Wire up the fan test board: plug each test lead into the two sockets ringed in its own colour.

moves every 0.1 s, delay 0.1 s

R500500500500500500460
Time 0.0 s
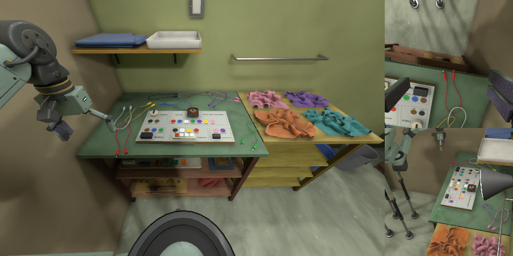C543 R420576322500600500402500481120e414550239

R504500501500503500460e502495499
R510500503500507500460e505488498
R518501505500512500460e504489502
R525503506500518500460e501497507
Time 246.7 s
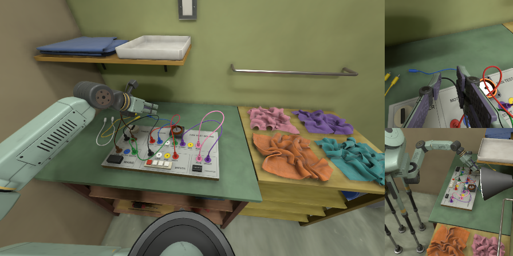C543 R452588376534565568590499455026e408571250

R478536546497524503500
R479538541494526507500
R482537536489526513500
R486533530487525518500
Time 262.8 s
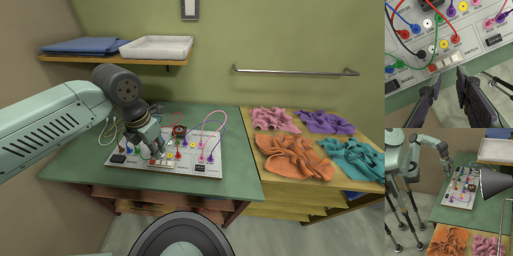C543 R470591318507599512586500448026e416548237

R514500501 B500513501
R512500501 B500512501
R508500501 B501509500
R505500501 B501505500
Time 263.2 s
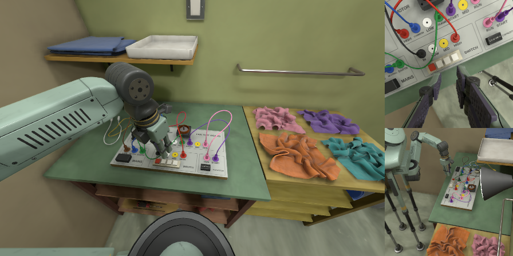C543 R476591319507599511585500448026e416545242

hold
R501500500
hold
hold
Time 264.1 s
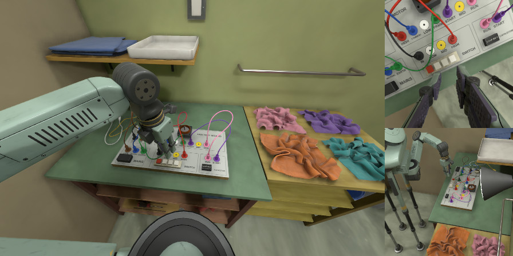C543 R479591319507599511584500445026e415547246

R543500500498512502500e506499552
R552501501498515502500e511502566
R560501501498518502500e522497575
R565501502497520502500e533488574
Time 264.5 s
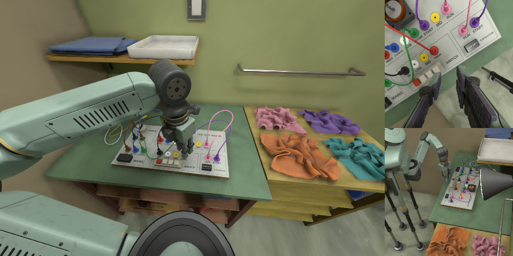C543 R496591319506600507574500432026e417546267

R566500503498521502500e543492575
R566500504498521502500e550500575
R561500505498521502500e553511571
R554501505499519502500e552508556
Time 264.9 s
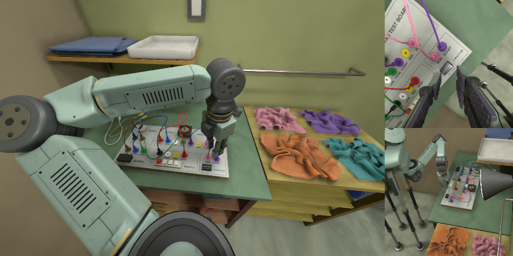C543 R523592320504600502551500414026e434544298

R544501504500516501500e544503538
R535500503500513501500e536496524
R525500503500509501500
R517500503500506500500
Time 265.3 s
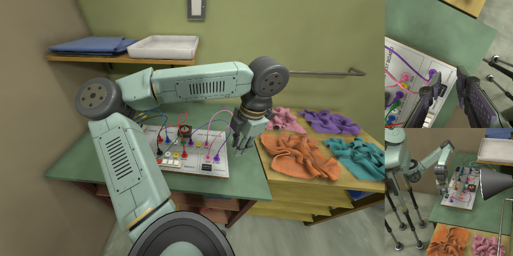C543 R542592322500600500529500404026e453545317

R509500502500504500500
R503500501
hold
hold
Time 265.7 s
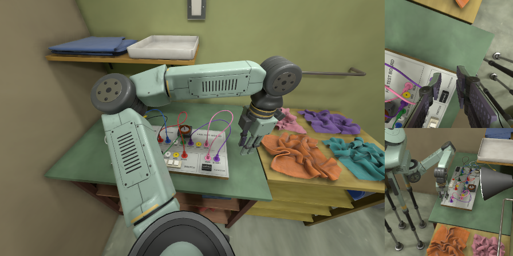C543 R547592323499600500523500403026e458544320

B500501500
B500505500
B500510501
B501516501
B501521501
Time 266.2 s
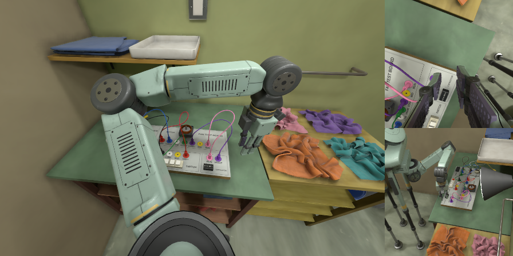C543 R547592323499600500523500403026e459544320

B501526501
B501531502
B502535503
B502538503
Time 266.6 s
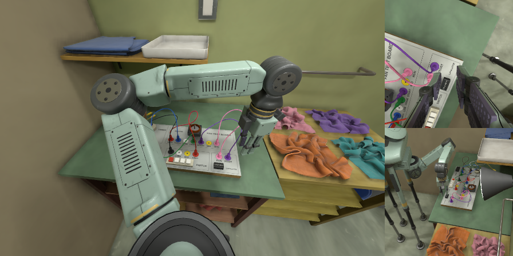C543 R547592323500600500523500403026e460544320

B502541502
B502542502
B502544503
B502545503
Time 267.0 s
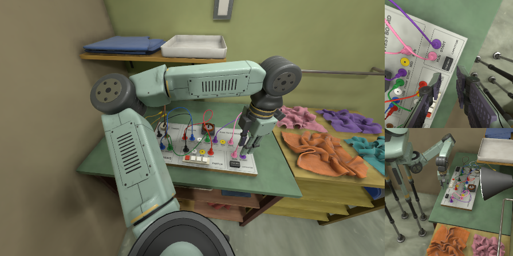C543 R547592323500600500523500403026e460544320

B502545503
B502544503
B502543503
B502540502
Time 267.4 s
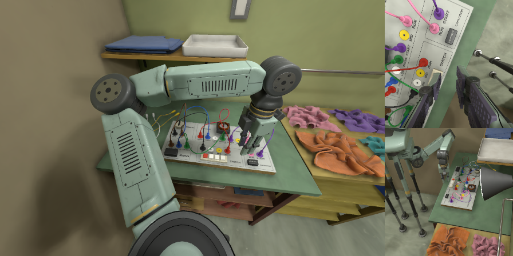C543 R547592323500600500523500403026e460544320

B501537502
R501500500 B501533502
B501530502
B502526502
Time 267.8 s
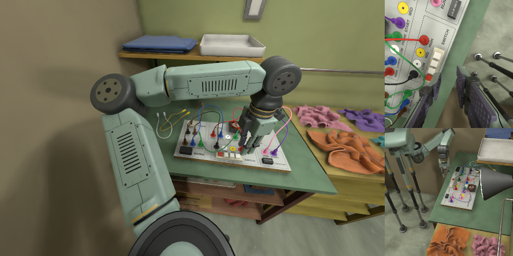C543 R547592323500600500523500403026e460544320

B501521501
B501515501
B500509501
B500504500
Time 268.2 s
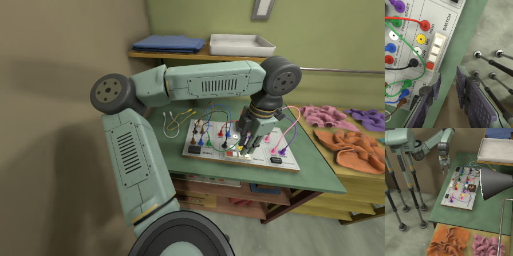C543 R547592323500600500523500403026e458544319

hold
hold
hold
hold
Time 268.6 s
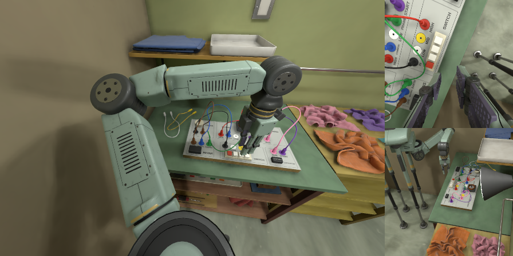C543 R547592323500600500523500403026e458544319

R498500509501502499500
R497499519503505498500
R495499531505507497500
R494499539506509498500
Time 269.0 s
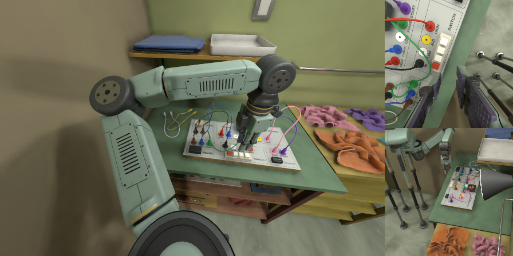C543 R546592328501600502518502402026e457545319

R492498551508512500500
R490495560510515502500
R486492566511516505500
R483489565512517507500
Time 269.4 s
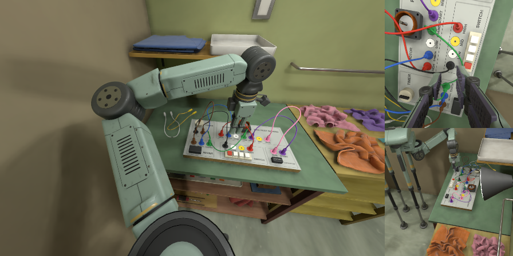C543 R542590350502599513500513401026e455549320

R477486564512517510500
R469485563512517513500
R462487559511517515500
R456493554511517517500
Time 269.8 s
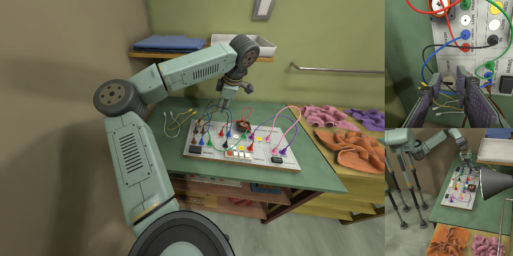C543 R529584379491595530470526408026e457547320

R450503549511516519500
R446513545510515520500
R446522539508514519500
R447528536507514518500
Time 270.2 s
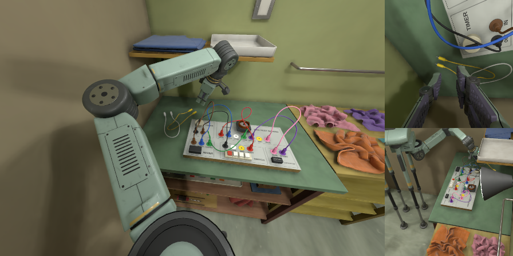C543 R511587396477587544447526420026e453547318

R448532536504514518500
R451534536502514518500
R454536539502513523500
R455538539501512527500
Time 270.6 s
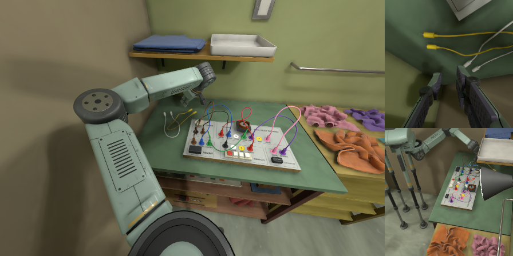C543 R489601411465577553427513433026e446551315

R458536530493512520500
R455533519483512510500e496518504
R458524505474511496500
R467517495470510486500
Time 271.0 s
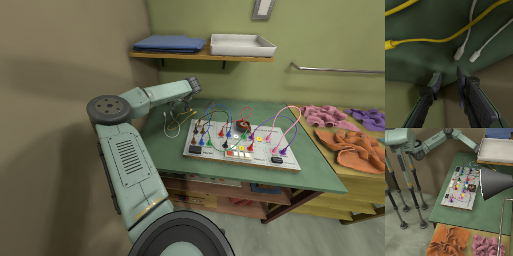C543 R469616421459579545415485449026e446559318

R473511490471509480500
R477509489473507479500
R481508489477506481500
R487506491482505485500
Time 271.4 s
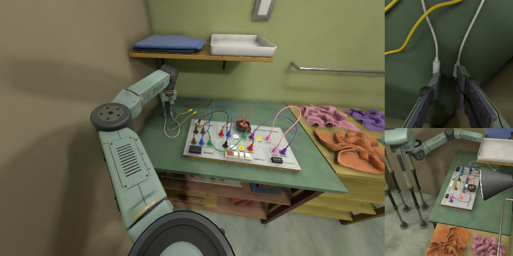C543 R460619418484597517408492462026e446564319

R489505494488504489500
R493503496492502493500
R496502498495501496500
R499501499
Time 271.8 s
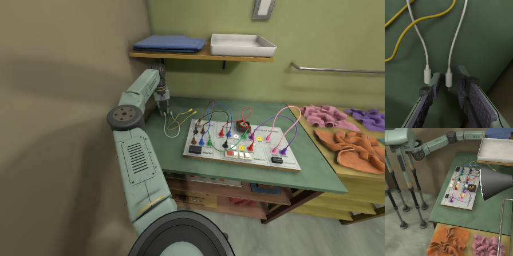C543 R456621415500600501406500467026e452568324

hold
hold
R500504500501500501494
R500510500
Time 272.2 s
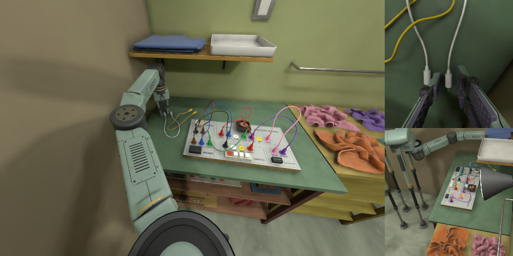C543 R456621415500600500406500467026e453569325

R499512500
R500510500
R500505500
R500502500
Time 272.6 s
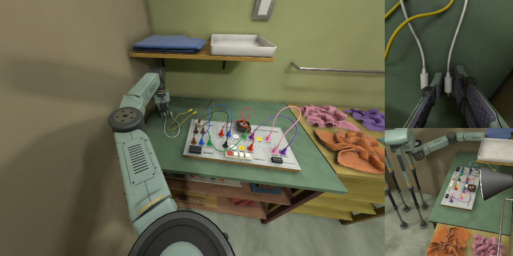C543 R456626415500600500406500467020e452570324

hold
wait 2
R500500500500500500491
hold
hold
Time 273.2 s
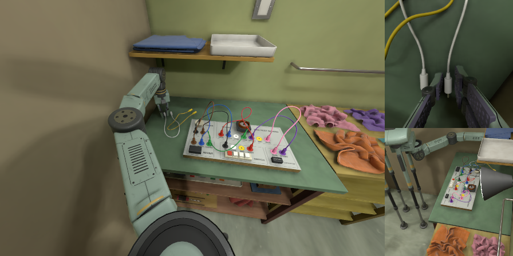C543 R456626415500600501406500467019e452571324

hold
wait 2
R500498500500500501500
R502492500502499502500
R504485500504497505500
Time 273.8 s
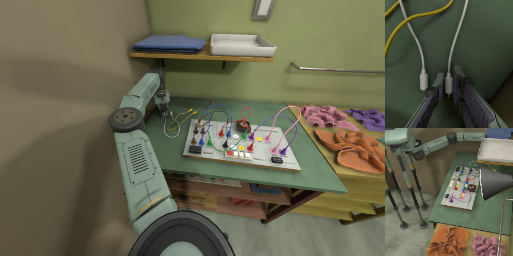C543 R456625415499600501406499467013e451570324

R507482501509495510500
R511484503514493515500
R514490504519491519500
R516494505522489521500
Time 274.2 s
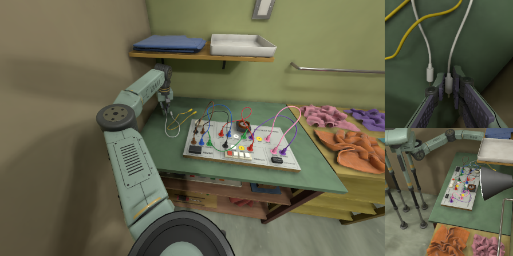C543 R460619416482597515410489459013e446562319

R519497505525488521500
R521496506527488519500e509488503
R526490504529486512500
R530481501529485503500
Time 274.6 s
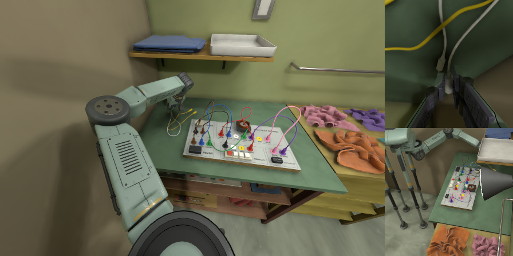C543 R466617418454580538421482442013e447557318

R533469496526485490500
R536460491522486479500
R536457488517486471500
R535460486513487468500
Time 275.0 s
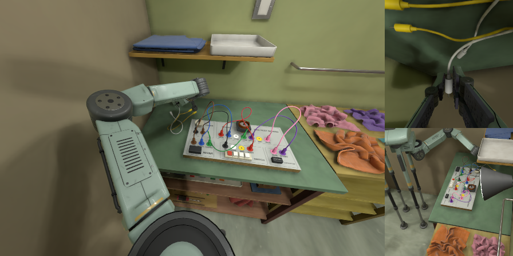C543 R480606416451567555435514425013e448553317

R536467487511486468500
R537472487510484468500e494506498
R538479488509483469500e499511504
R539483488509481470500
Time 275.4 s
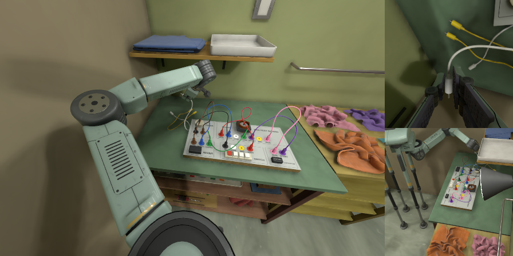C543 R497590410473575561472554421013e445553315

R541485487509480471500
R542485484508480471500
R541485481507481470500
R540485479506481470500
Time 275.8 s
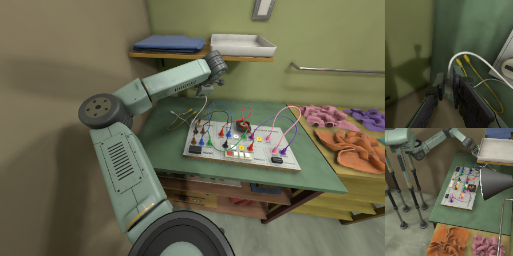C543 R514584404487575565519566427013e447557318

R540485476505481469500
R539488473504482469500
R538491469505483468500e502519507
R538496466505483468500
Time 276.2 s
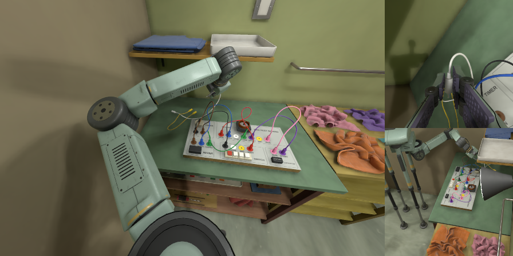C543 R528579395501573568558555440013e448560320

R537501463504484468500
R535506463503485469500
R532508465502488472500
R528510469501490477500
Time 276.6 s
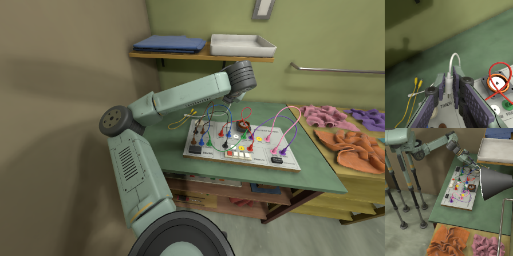C543 R546579379517563575590520462013e450571324

R520509477500493483500
R514507484500495488500
R506504492
hold
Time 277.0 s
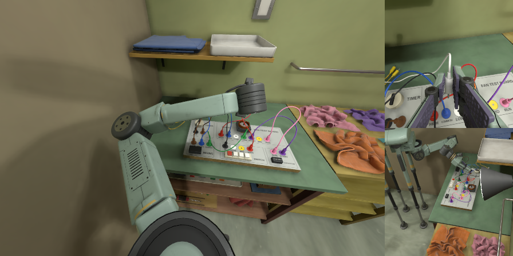C543 R553582370523558578596501471013e453576326

R500500500500500500500
hold
hold
hold
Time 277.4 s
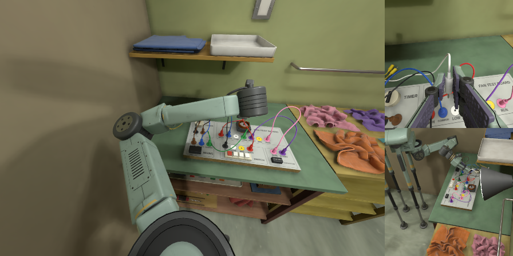C543 R553582370524558578596500471013e453576326

hold
hold
hold
hold
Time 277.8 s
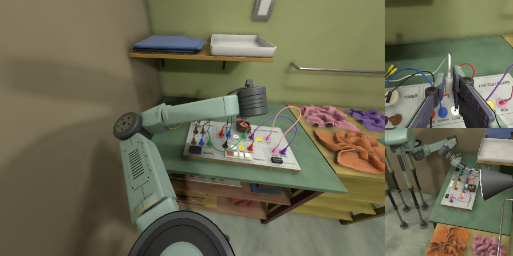C543 R553582370524558578596500471013e453576326

hold
hold
hold
R509500499
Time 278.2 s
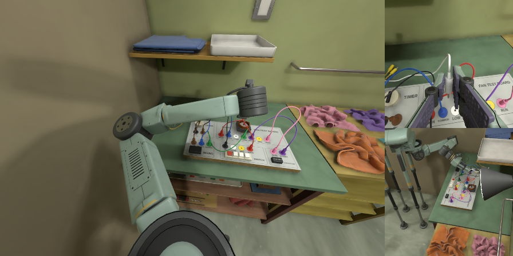C543 R553582370524558578596500471013e453576326

R519499498501501500500
R530498497502502500500
R537498497502503499500
R540498497502503499500
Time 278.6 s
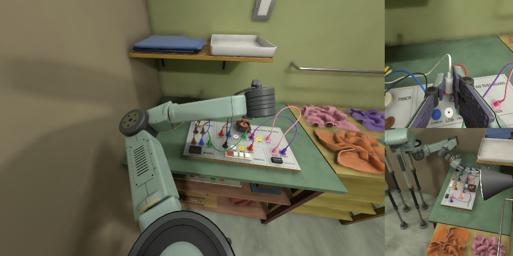C543 R560582369525557578595500470013e459575329

R539499496502504499500
R531498497
R521499498501502499500
R510499499
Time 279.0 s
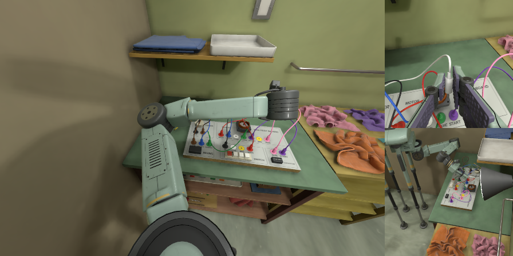C543 R577581368528555579594500466013e473572334

hold
R500500500
hold
hold
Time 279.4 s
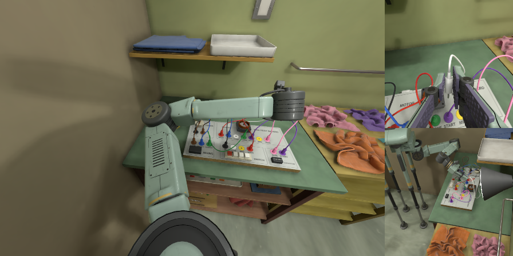C543 R578581368529554579594499465013e474572334

hold
hold
hold
R493500499
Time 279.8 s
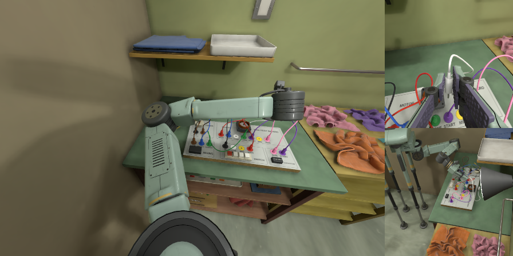C543 R578581368530554579594499465013e474572334

R484501498501499501500
R474501496501498500500
R467503493502497500500
R461509489503495499500
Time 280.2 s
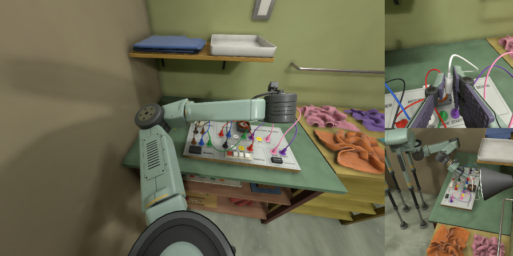C543 R571582366528553580594500467013e469573333

R460517485504494499500
R468529485505495499500
R480539488506495498500e481511491
R491547495506496498500e491504495
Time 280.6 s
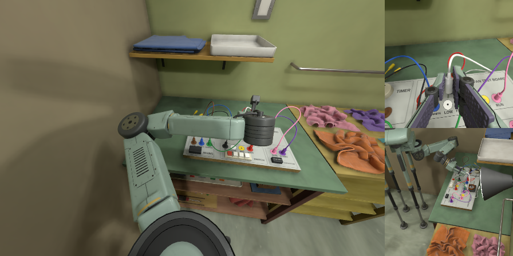C543 R556592360523546586597500474013e454578327

R499547502505498499500
R505540509503499500500
R508533514501500500500
R507521514
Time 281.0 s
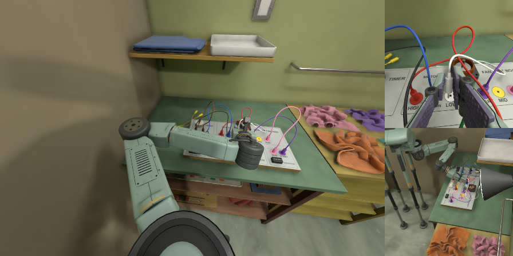C543 R556608362521541589597501477013e454582327

R504513511500500500500
R502506506
hold
hold
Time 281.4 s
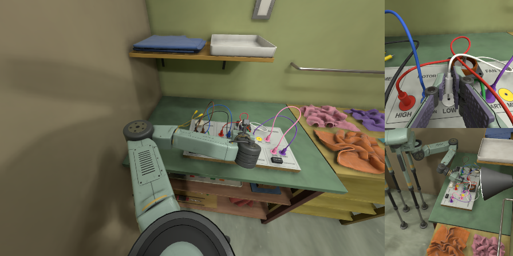C543 R558613366521541589597500476013e455585327

hold
R500501500502500499500
R501502499504500498500e501495501
R501504498504500498500e505473503
R500504498504500499500e510453503
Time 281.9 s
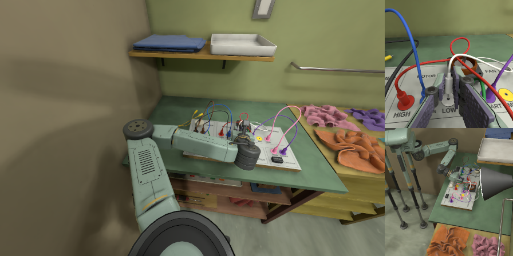C543 R558613366522537590597499476013e456584327

R499502499503500500500e509459502
R499505500e506481500
R500502501e503492500
R500502500499500500500e502495500
